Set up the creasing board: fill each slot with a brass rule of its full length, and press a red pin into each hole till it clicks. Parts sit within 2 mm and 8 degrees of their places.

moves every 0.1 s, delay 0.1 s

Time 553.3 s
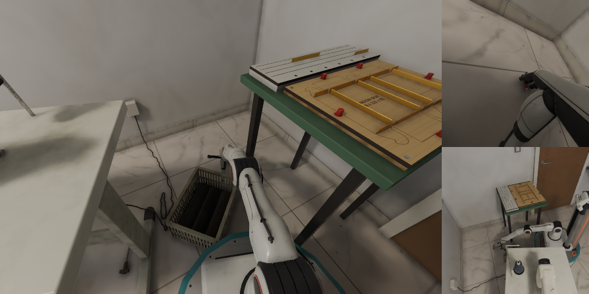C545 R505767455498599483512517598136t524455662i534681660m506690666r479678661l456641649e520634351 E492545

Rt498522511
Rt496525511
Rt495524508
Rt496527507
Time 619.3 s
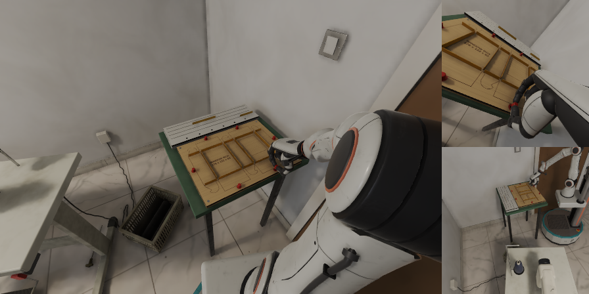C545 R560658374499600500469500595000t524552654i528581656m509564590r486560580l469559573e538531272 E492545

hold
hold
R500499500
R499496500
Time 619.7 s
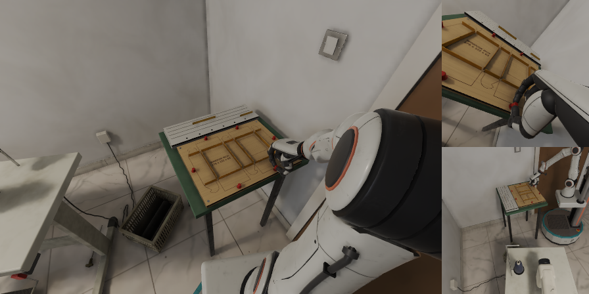C545 R560659374499600500469500595000t524553654i528581656m509564590r486560580l469559573e538531272 E492545

Rt505522489m500500499r500501499l501500499
R499500500
R500504499
R500505499
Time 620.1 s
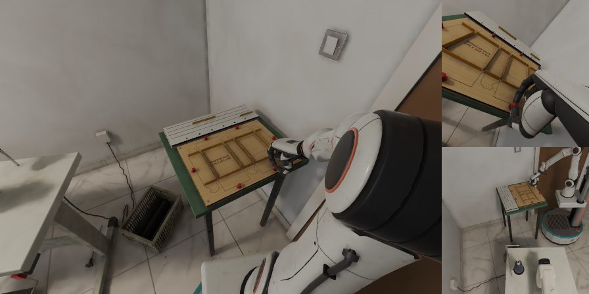C545 R560658374500600500469500595000t524552654i528581656m509564589r486561580l469559572e537531271 E492545

hold
hold
hold
R500506499
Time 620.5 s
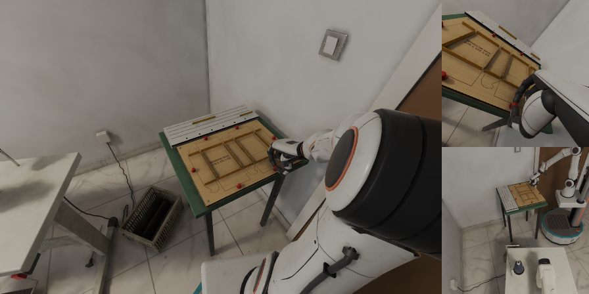C545 R560659374499600500469500595000t524553654i528581656m509564589r486561579l469559572e538531272 E492545

R500509499499500500500
R500511498
R500512498
R500514498t503522489
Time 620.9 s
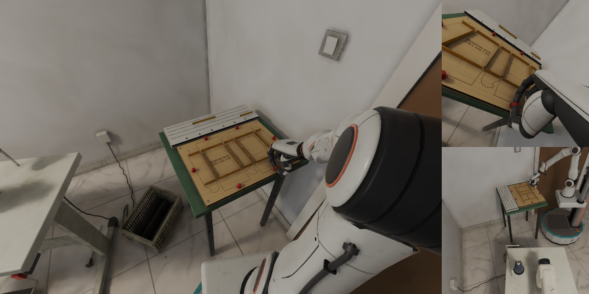C545 R560660375499600500470500595000t525552653i528581656m509564589r486561579l469559572e538531273 E492545

R500515498
hold
hold
R500506498t501511496i500489495
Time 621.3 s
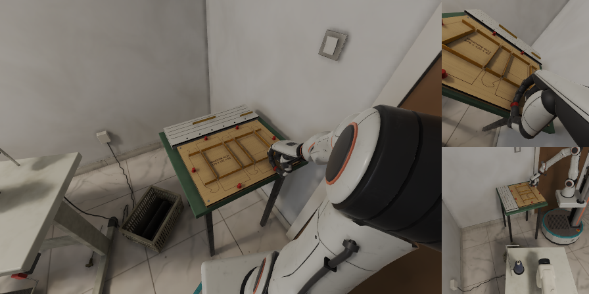C545 R560661375499600500470500595000t525552653i528581655m509564589r486561579l469559572e539532274 E492545

R499501499t500499500i500499500
R500498499500500500500i501500500
R500496500t501498500i501501500
R500493500t500498500i500502500
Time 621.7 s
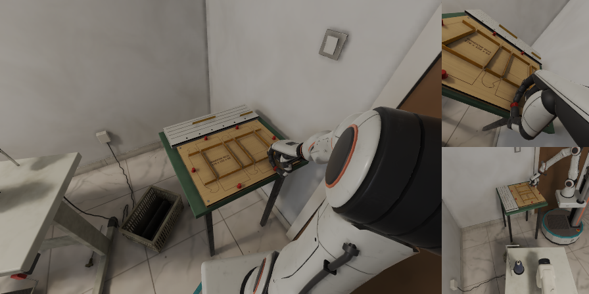C545 R560660374499600500470500595002t524550653i528582656m509564589r486561579l469559572e538531272 E492545

R500489500t500498499i500502499
R500482499t499491500i498510500m500499506r500498505l501498505
R500477499t499486502i497515501m500499508l500498504
R500473499t499484505i496516503m500499508r500496506l501497508
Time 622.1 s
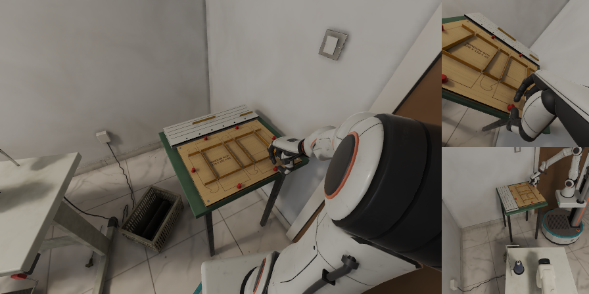C545 R560653374499600500470500595015t524541654i526592656m509563594r486559584l469557575e536531268 E492545

R500474499t499490503i497510502m499500508r500498507l500499504
R501473499m499499508r500499506
R501473500499500500500r500500506l500500502
R500474500r500500503l501500502
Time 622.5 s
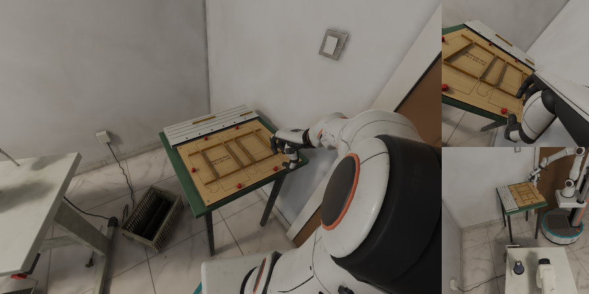C545 R560642374500600500470500595029t523531657i523602658m509562603r486557590l469556580e533531263 E492545

R499474499m500500501r500500503l501500502
R500474499l501500502
R500473500l500500502
R500474500l500500502
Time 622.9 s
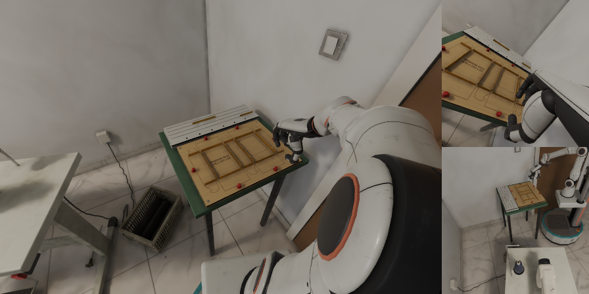C545 R560631374500600499470500595030t523531657i523602658m508562605r486557594l470556583e531531258 E492545

R500476499l500499502
R501482499
R501487500
hold
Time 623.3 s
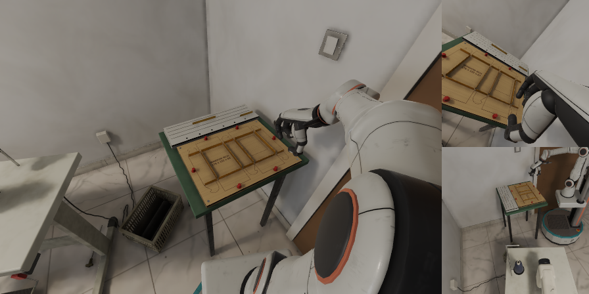C545 R560621374500600499470501595030t523531657i523602658m508562605r486557594l470555585e529531255 E492545

R500498500
hold
hold
hold
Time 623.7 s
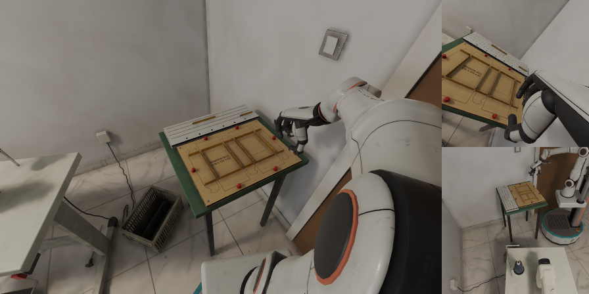C545 R560621374500600499470501595030t523531657i523602658m508562605r486557594l470555585e529531255 E492545

hold
hold
hold
hold
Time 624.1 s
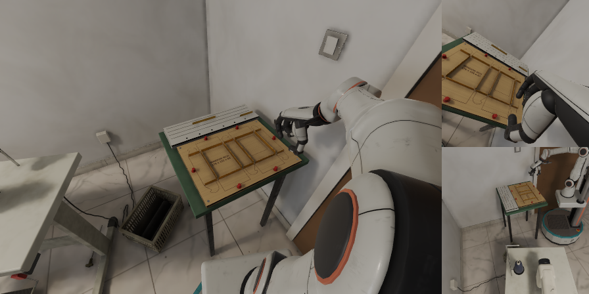C545 R560621374499600499470501595030t523531657i523602658m508562605r486557594l470555585e529531255 E492545

done
